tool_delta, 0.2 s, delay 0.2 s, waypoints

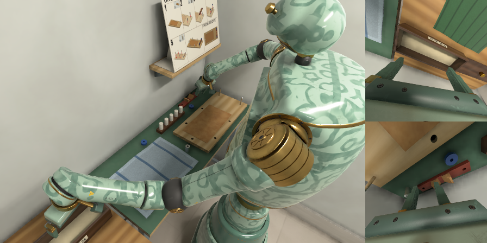R 157 805 1173, -19 92 34, -84 3 -55, 40. L -302 702 330, -23 97 10, -38 1 -92, 110. Base. Camera 882, 4 67 74, 100 -6 0

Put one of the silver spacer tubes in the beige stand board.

R448427533504492514500 L500500500500501500500 B500500500
